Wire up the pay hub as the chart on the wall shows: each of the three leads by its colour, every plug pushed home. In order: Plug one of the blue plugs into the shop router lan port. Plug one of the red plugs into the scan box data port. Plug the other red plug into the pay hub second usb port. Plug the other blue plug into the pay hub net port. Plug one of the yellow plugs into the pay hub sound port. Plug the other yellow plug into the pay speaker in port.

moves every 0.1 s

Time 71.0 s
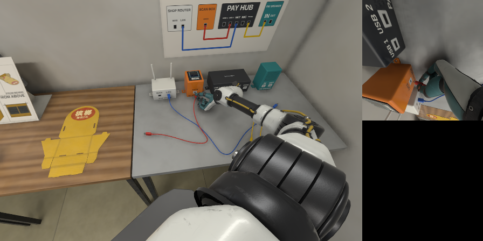C553 R517657411420511560509599493000t516535624i516554625m507545564r490543557l478541552e574597310 E457552

R497500505m500500502r500499502
Rm500499503l501499502
R499498500500500500500r500500502
hold
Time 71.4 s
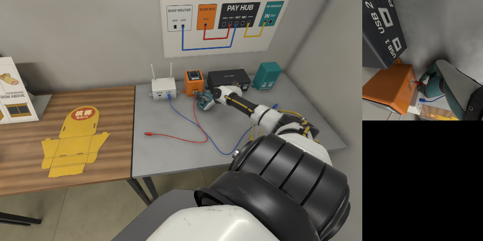C553 R517658412420511559509599493000t516535624i516555625m507544567r490542559l479540554e573598310 E457552

hold
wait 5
R499498500499500500500
R499498501498501500500
R499498501
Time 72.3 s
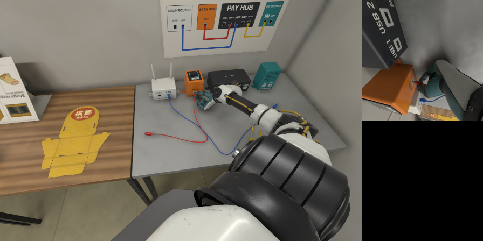C553 R517658412421512560508599491000t516535624i516555625m507544567r490542560l479540554e572598311 E457552

R499498501499500500500
R498498501
hold
R497498500
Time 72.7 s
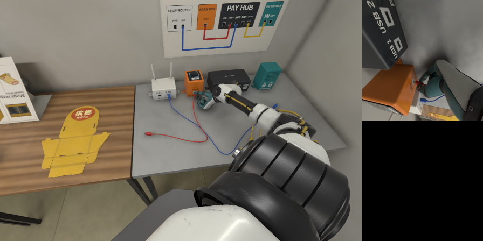C553 R517658413420513559508599490000t515535624i516555625m507544567r490542560l479540554e571599311 E457552

R497498501t502504499i501495498l500500501
R496498501t502505499i501494498
Rt502506499i501493498m500500499r500500499l500500499
Rt502507498i501493498m500501498r500500498
